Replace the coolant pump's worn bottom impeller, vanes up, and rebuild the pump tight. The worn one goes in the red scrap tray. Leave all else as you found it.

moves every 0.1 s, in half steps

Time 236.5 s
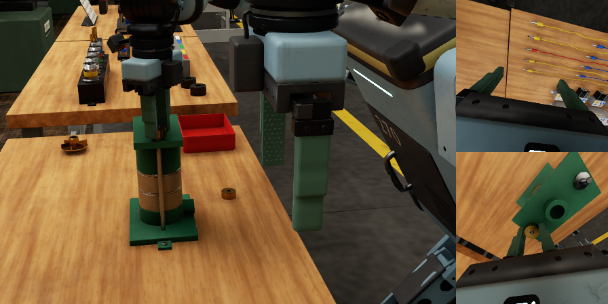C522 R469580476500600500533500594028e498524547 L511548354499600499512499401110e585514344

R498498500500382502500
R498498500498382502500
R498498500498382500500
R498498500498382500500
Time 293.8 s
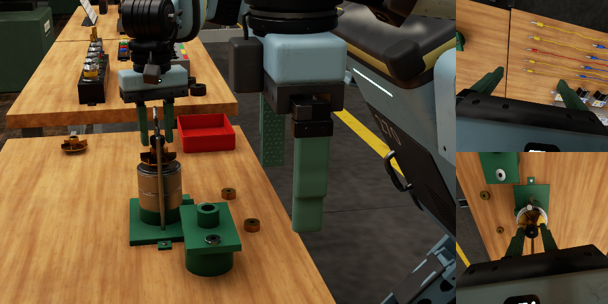C522 R467589490500600500403500477032e496535561 L511548354500600499512499401110e585514344

R500500500502618500500e505480497
R500500500500618500500
R500500500500618500500
R500500500500620498500
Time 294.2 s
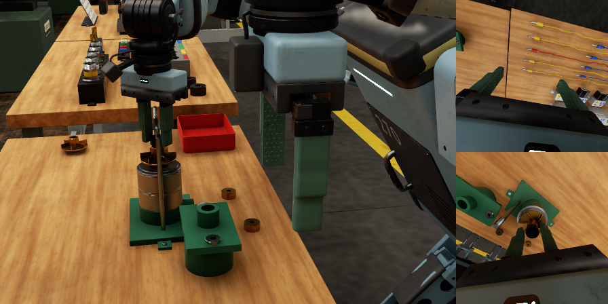C522 R467589490500600500422500563032e497531560 L511548354499600499512499401110e585514344

R500500500500618498500e505480495
R500500500502616500500
R500500500502616500500
R500500500500618500500
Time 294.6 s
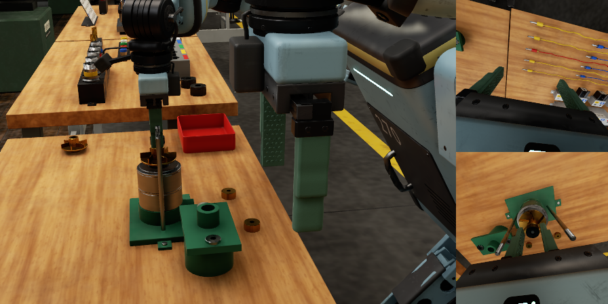C522 R467589490500600500499500600032e498527559 L511548354499600499512499401110e585514344

R500500500500618500500e508476493
R502500500500618498500
R500500500500618498500
R500500500502618500500
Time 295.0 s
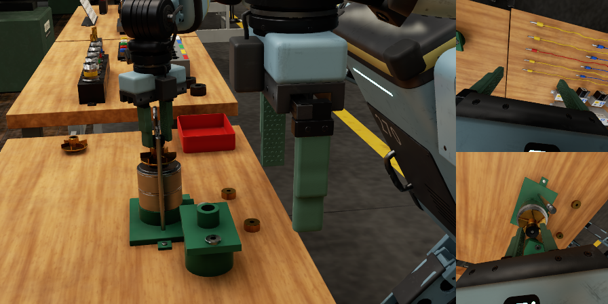C522 R467589490500600500578500563032e500523558 L511548354499600499512499401110e585514344

R500500500502618500500e511472488
R500500500500602498487
R500500500500518500500
R500500500500430500500
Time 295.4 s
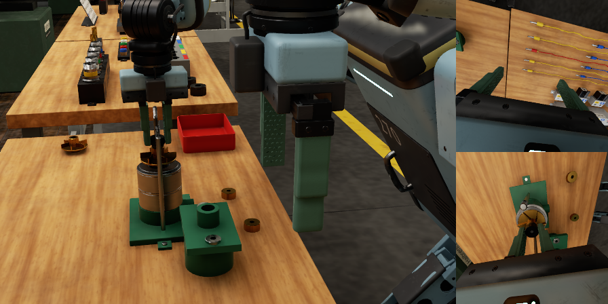C522 R467589490500600500596500529025e501519557 L511548354499600499512499401110e585514344

R500500500498388500500
R498500500498382500500e492522508
R498500500500382502493
R498498500498382502500
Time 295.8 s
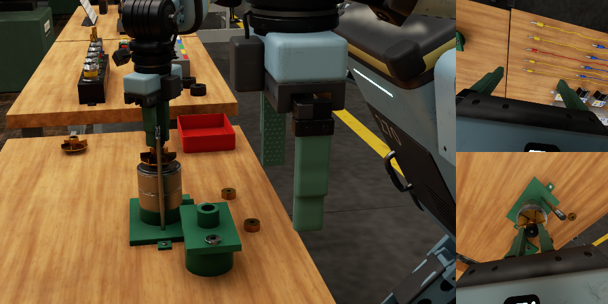C522 R467589490500600501538499593024e500524559 L511548354499600499512499401110e585514344

R498498498498382502504
R498498498498382502500e495516505
R498498498498380502500
R497498497498380502500
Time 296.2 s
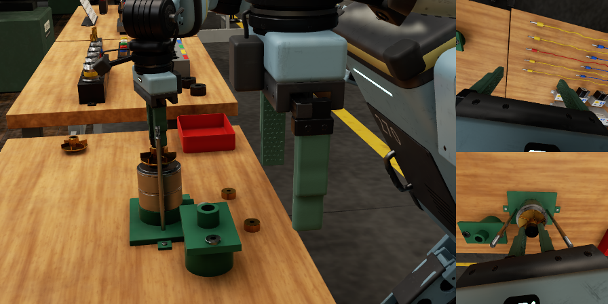C522 R467589490500600501451499587024e498528560 L511548354499600499512499401110e585514344

R497498497498382500500
R499498496496382499500e497512503
R499498496496382499500
R499498496496382499500
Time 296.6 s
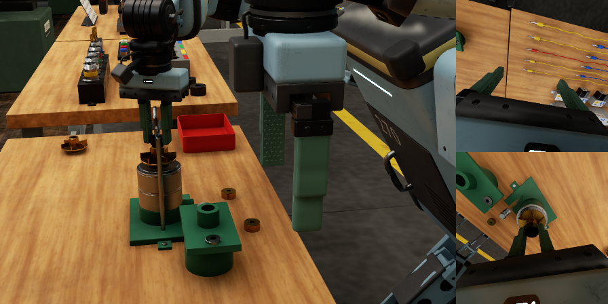C522 R467589490500600501401500516024e497532560 L511548354500600499512499401110e585514344

R499498496496382499500
R499498496498382500500e496514499
R499498496498382502500
R501496496498382500500
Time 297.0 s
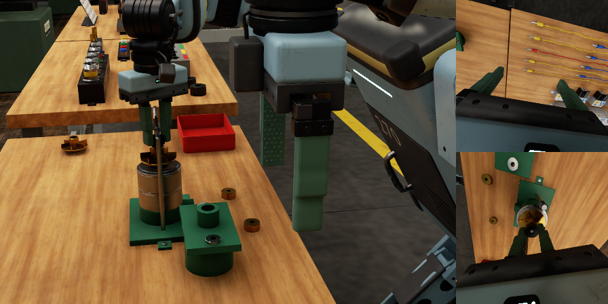C522 R467589490500600501426500433024e496536561 L511548354499600499512499401110e585514344

R501496496498382500500e498508500
R501494496496382499500
R501494496498382500500
R501492496498382500500
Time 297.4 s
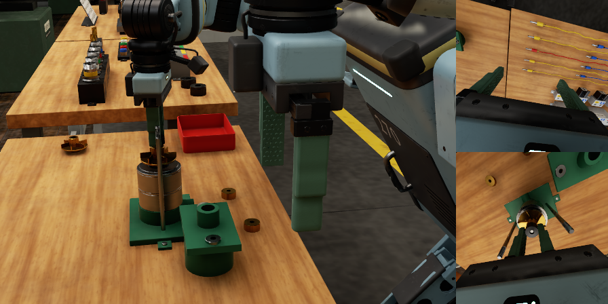C522 R467589490500600501505501400024e496539561 L511548354499600499512499401110e585514344

R501492496498380500500e500506502
R502496498498390502500e500504502
R500500498498430500500
R500502500
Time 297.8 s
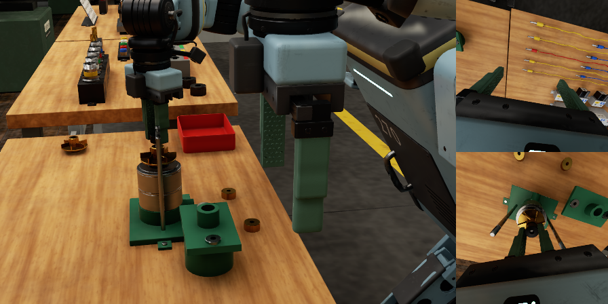C522 R467588490501600500564499423024e495540561 L511548354500600499512499401110e585514344

R500500500500496500500
hold
R500498500500502500490
R502486500
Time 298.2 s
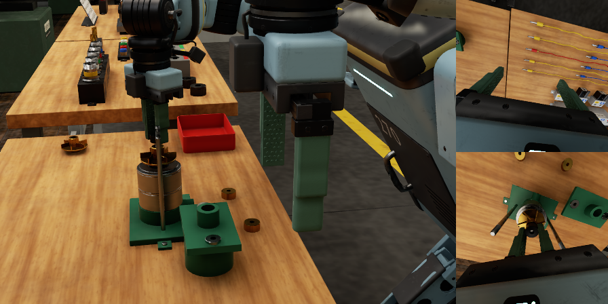C522 R467587490500600500564500423024e495540561 L511548354499600499512499401110e585514344

R504474499500506500500
R520476502500524500500
R538488506502546500500e509480516
R555514510502568500500e512478527
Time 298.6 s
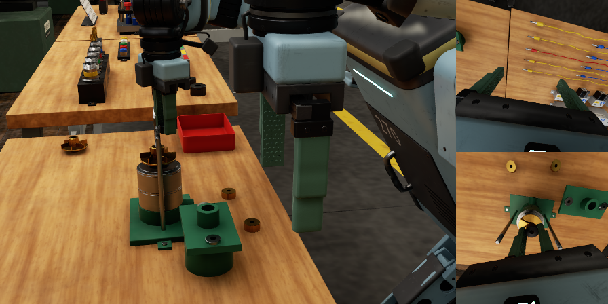C522 R473584490500600500543500410024e496537563 L511548354500600499512499401110e585514344

R569540513500582498500e512490531
R573556514500588498500
R569562511500590498500
R565564510500590500500
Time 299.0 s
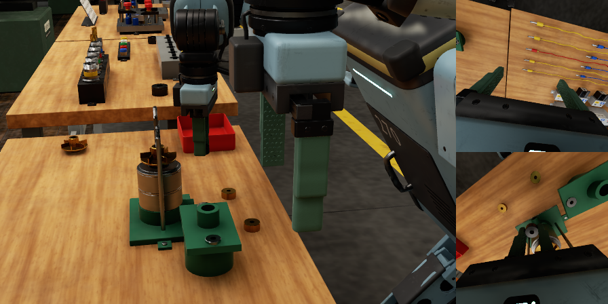C522 R488596493500600500478500402024e498537568 L511548354499600499512499401110e585514344

R563566512500590500500
R561568511500590498500e500516510
R556570508500590498500
R552572507500590500500
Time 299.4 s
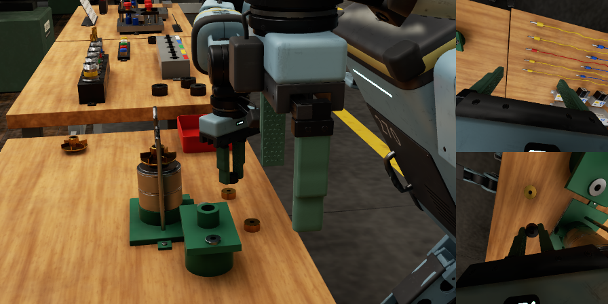C522 R501612495500600500422500438024e498541570 L511548354499600499512499401110e585514344

R541572507500580500500
R528568504500568500500
R516554501500546500500
R506536501
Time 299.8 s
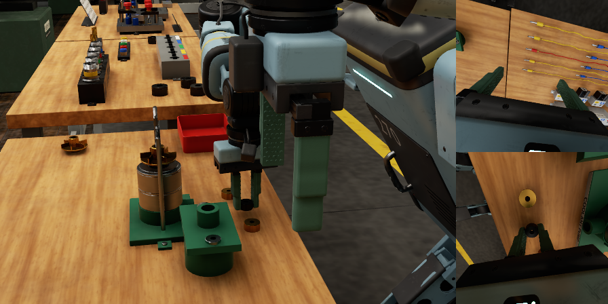C522 R507625496500600500403500476024e496550569 L511548354499600499512499401110e585514344

R500522500500504500500
R500518500e498506498
R500512500e499500496
hold
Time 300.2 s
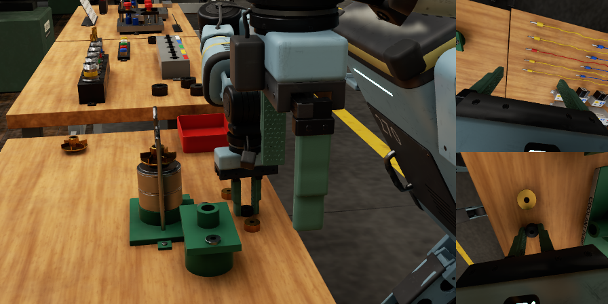C522 R507628496499600500403499477024e496551569 L511548354499600499512499401110e585514344

hold
hold
R500500500
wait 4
R500500500500500500514
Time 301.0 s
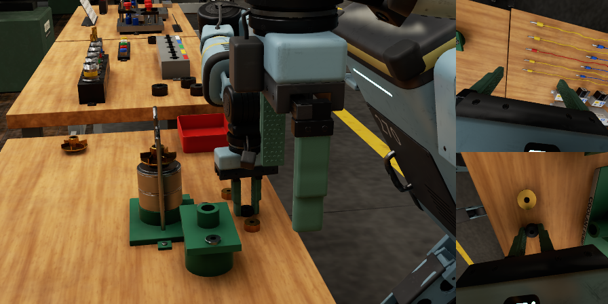C522 R507628496500600500403500477024e496551569 L511548354499600499512499401110e585514344

hold
hold
hold
R500494500498502500500
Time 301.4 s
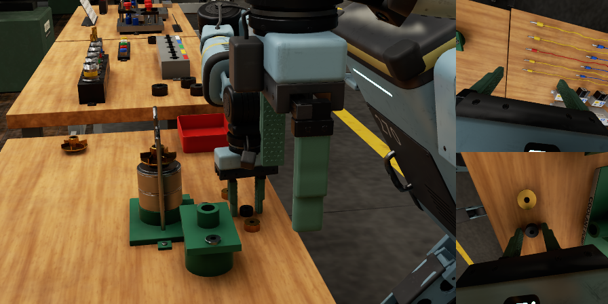C522 R507628496500600500403500477038e496551569 L511548354499600499512499401110e585514344

R498484500496508499500
R497466497488526499500
R495448493472560498500
R482442488461584502523e533494573
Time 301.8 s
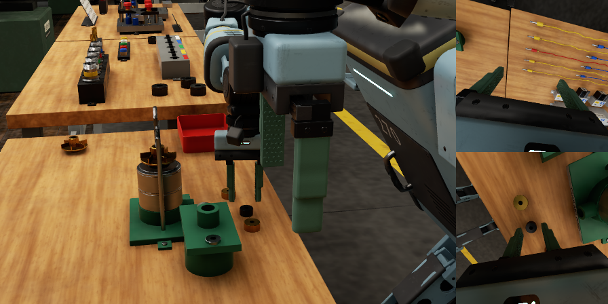C522 R506619494497599485400499509039e499550576 L511548354499600499512499401110e585514344

R456456484457592507500e531502562
R432472481460592514537
R422488483463592520500e510552521
R419496488467590528500e498564498
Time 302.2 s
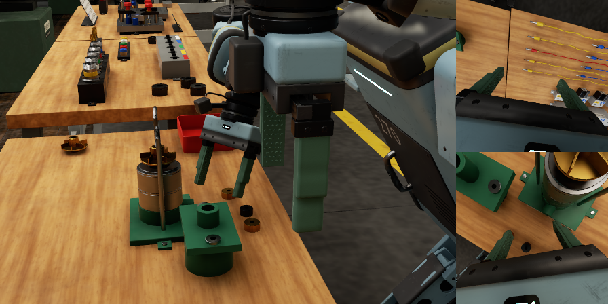C522 R491614491467589468429499571082e504554585 L511548354499600499512499401110e585514344

R417502494474590533500e483558466
R423502495480586536500e471542438
R441502497485568531500e471526434
R459502499493548523500e477518446
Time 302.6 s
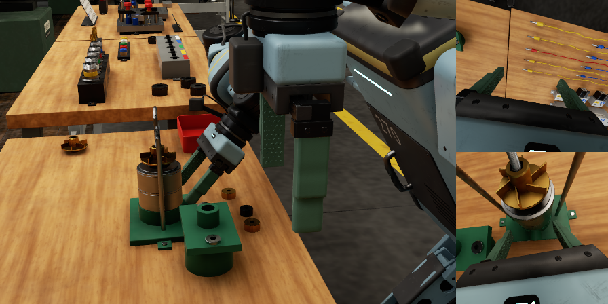C522 R477614491433573485478500598082e499564575 L511548354500600499512499401110e585514344

R480502500497524512500
hold
R500502502502502500500
hold
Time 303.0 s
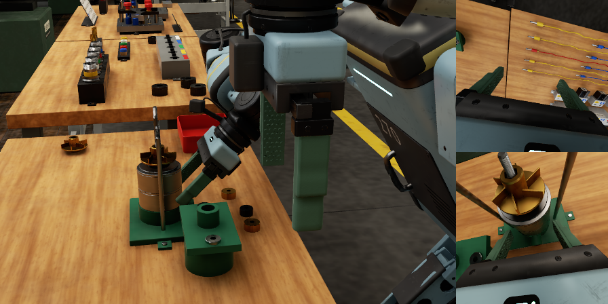C522 R475614491430571490486500599082e498565571 L511548354499600499512499401110e585514344

R500500500
hold
hold
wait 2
R490502500
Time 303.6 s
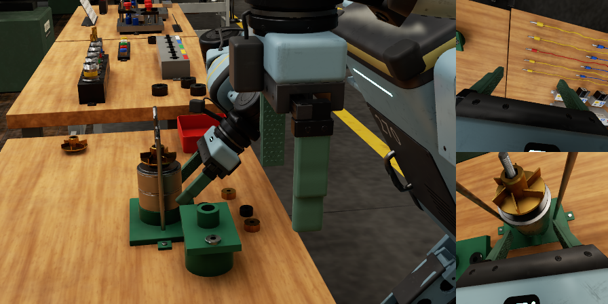C522 R475614491430571490486500599082e498565571 L511548354499600499512499401110e585514344

R480504500
R474504498
R476502497
R479500495
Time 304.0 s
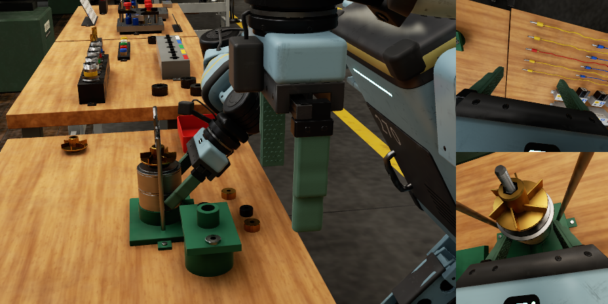C522 R469615490430571490486500599082e498565571 L511548354499600499512499401110e585514344

R482500496
R490500498
hold
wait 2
R500500500500500500489
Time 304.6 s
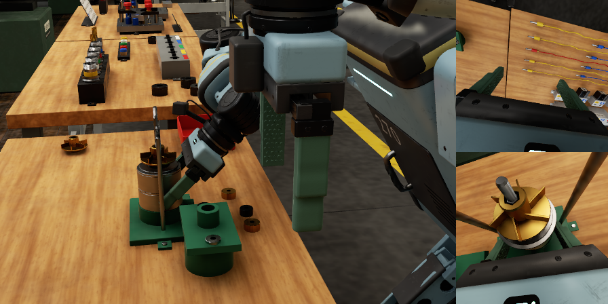C522 R468615490430571490486500599082e498565571 L511548354499600499512499401110e585514344

hold
hold
hold
R500492500
R500480500
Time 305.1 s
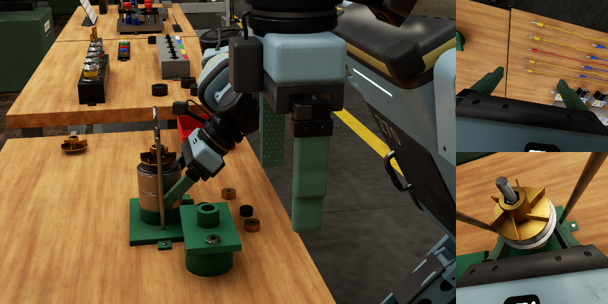C522 R468614490431571490486499599080e498565571 L511548354500600499512499401110e585514344

R498458500e498472502
R498432500e498458502
R500414500e499452506
R504406499e499452504
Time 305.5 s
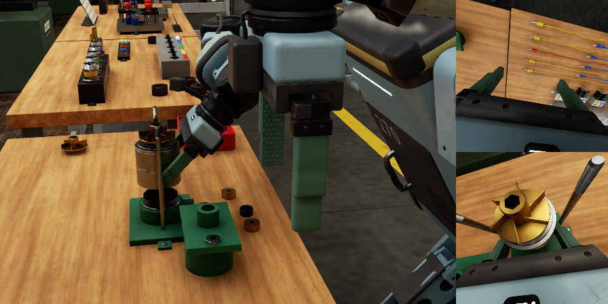C522 R467601490431572490486500599080e497558572 L511548354500600499512499401110e585514344

R504406499e500452500
R502412498e500454498
R502416500e502458498
R504418501e504456499
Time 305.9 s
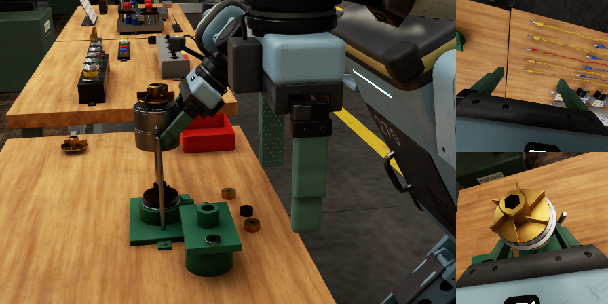C522 R468583490431572490486500599080e498549572 L511548354499600499512499401110e585514344

R515418505e506450501
R539420511e509454504
R551422521e514454511
R550434534e519462527
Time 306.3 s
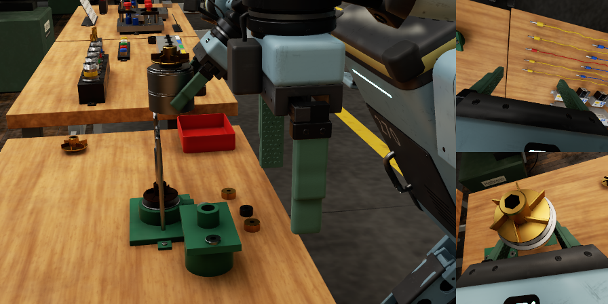C522 R476568493431571490486500599080e500539573 L511548354500600499512499401110e585514344

R535454545e524476542
R519486555e526502557
R500520564e532526570
R485550570e542540581
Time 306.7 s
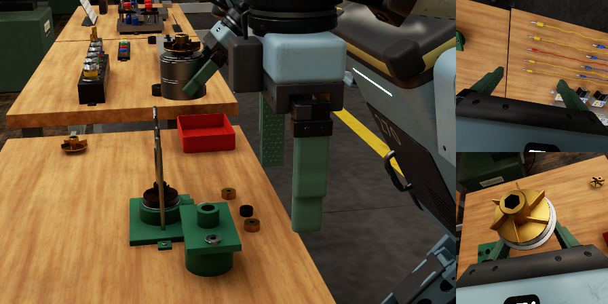C522 R478568506431571490485500599080e506539585 L511548354499600499512499401110e585514344

R472568570e547550582
R467580566500500502500e551562575 Le500504500
R464584560e551562565
R461586557e552552554
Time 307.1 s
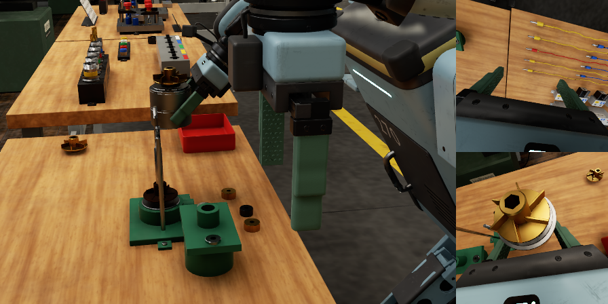C522 R470588520431572490485500599080e516552601 L511548354499600499512499401110e585514344

R460590553e546542541
R461588547e541536536
R464588543e534534524
R467588538e525534516
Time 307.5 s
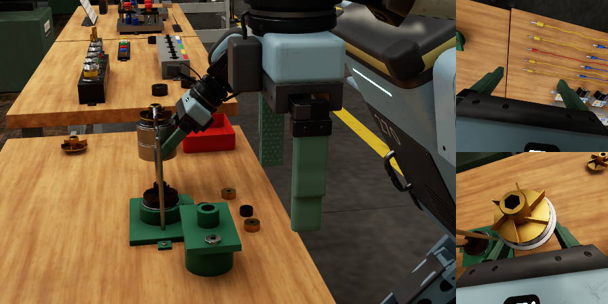C522 R462609531431572490485499599080e525561608 L511548354499600499512499401110e585514344

R476580527497500503500e515528505
R486564515e508522502
R495540505e502516498
R500520498e500512498
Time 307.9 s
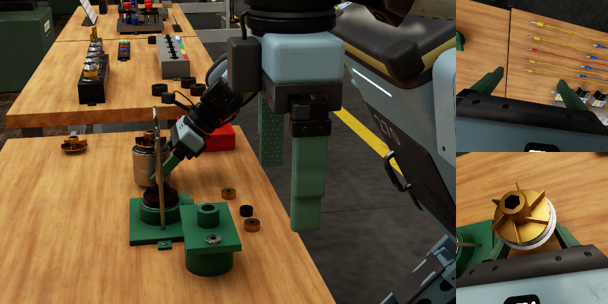C522 R458623534431571490485500599080e527566609 L511548354500600499512499401110e585514344

R503512497e499510496
R502508498e498502498
R504506499
hold
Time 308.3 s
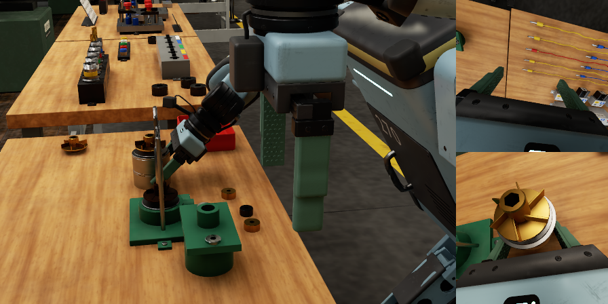C522 R458625534429570490485499599080e527567608 L511548354499600499512499401110e585514344

hold
R502494500500500500500
hold
hold
hold
R502494500500500500500
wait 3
R500500500500500502516
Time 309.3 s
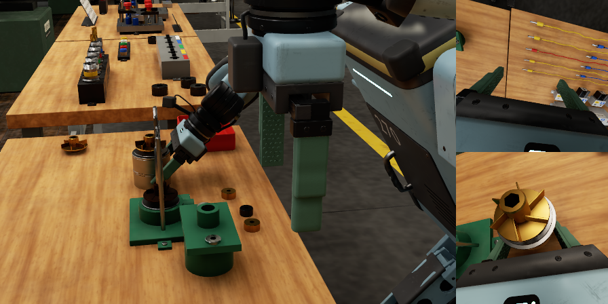C522 R458625534430571490485499599080e527567608 L511548354500600499512499401110e585514344

hold
R504502501
hold
R504502501500500498500
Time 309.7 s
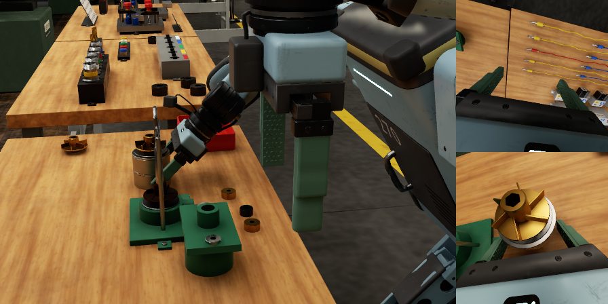C522 R458624534429570490485499599096e527567608 L511548354499600499512499401110e585514344

R514500501498500498500
R524490503
R530466504
R529438500
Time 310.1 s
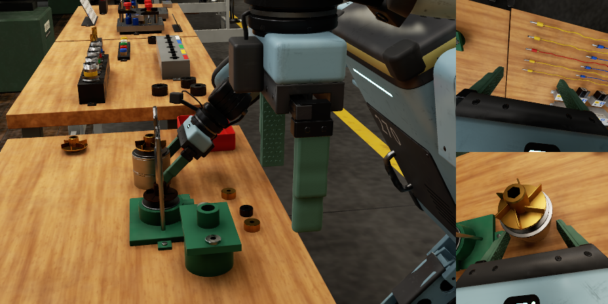C522 R463621535430571489485500599096e529566610 L511548354500600499512499401110e585514344

R520410494
R511386486502500500497e494458501
R511380476e479450491
R514378466500500500484
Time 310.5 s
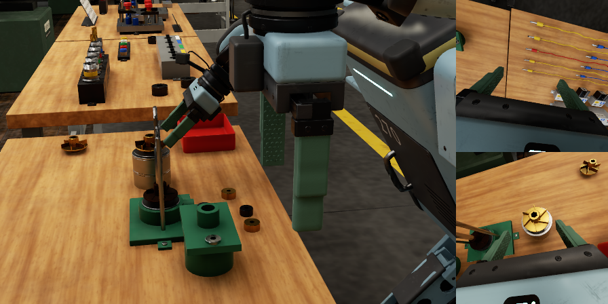C522 R466598532430570490485500599093e529557611 L511548354500600499512499401110e585514344

R520380457
R521386449500500498482
R524394440e445440443
R524404429500500500485e443434434
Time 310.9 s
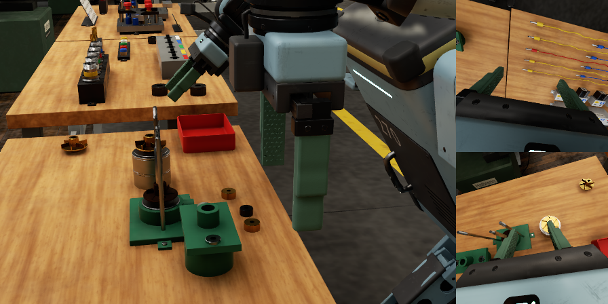C522 R471572521430571489485500599060e518546602 L511548354499600499512499401110e585514344

R523428423e443444424
R521458423502500500491e446456419
R514494427e453474424
R509532432
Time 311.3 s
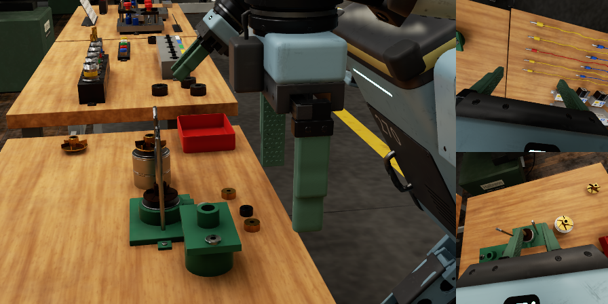C522 R476562504430571490485500599039e506536585 L511548354499600499512499401110e585514344

R500568443
R494596454
R487612466498500500500e476558468 Le500502500
R485618476e483562482
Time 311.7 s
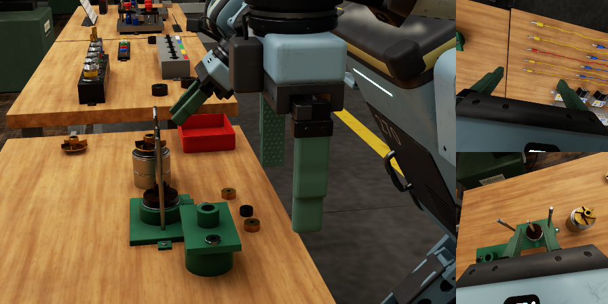C522 R474582493430571490486500599039e499545574 L511548354500600499512499401110e585514344

R485614484e489564483
R485598493e495558493
R489568495500500500500e498542498
R495540497e498522498
